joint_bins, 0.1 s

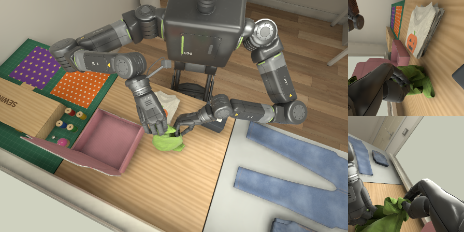R joints 96 51 -68 129 64 -66 46, 460 -78 260, 26 18 -95, 76 57 31, 0, tips 14 47 121, 17 60 126, 3 57 125, -13 51 122, -28 54 109. L joints 64 37 -68 127 50 -56 -32, 430 -10 93, 64 -15 -76, 23 97 0, 0, tips 17 -48 120, 20 -60 125, 5 -54 124, -12 -52 122, -28 -54 110. Torso joints 207. Base. Camera 613 -1 779, -36 -8 -93, -19 98 -1

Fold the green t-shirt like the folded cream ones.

126 126 127 125 126 129 127 0 128 128 128 128 128 128 128 128 128 128 128 128 128 128 128 131 131 131 130 132 124 133 0 128 128 128 128 128 128 128 128 128 128 128 128 128 128 128 128 128 128 128
